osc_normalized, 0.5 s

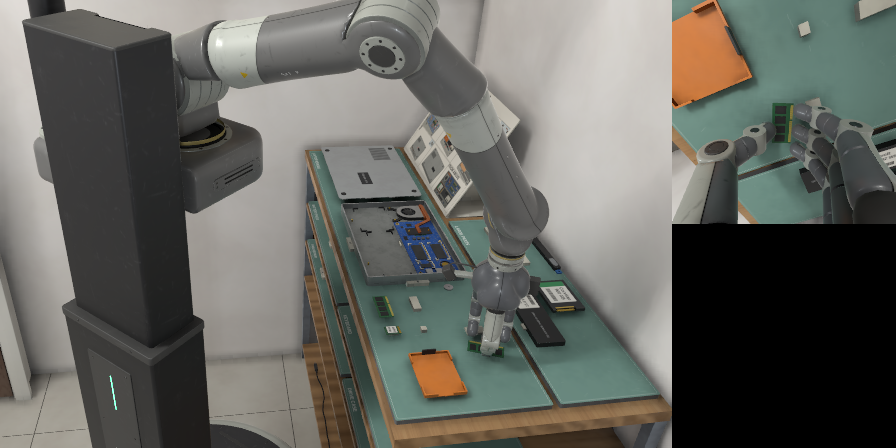R 296 -508 40, 5 1 -100, 94 34 6, 20, tips 0 -23 176, 30 21 178, 0 21 178, -30 20 178. Base. Camera -670 -773 837, 72 46 -51, 56 -83 5

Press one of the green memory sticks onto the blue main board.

[0.001, 0.001, -0.037, 0.008, 0.007, -0.001, 0.85, 0.000, 0.032, -0.002, 0.000, -0.039, -0.002, 0.000, -0.031, 0.000, 0.000, -0.034, -0.002, 0.000, 0.000, 0.000]
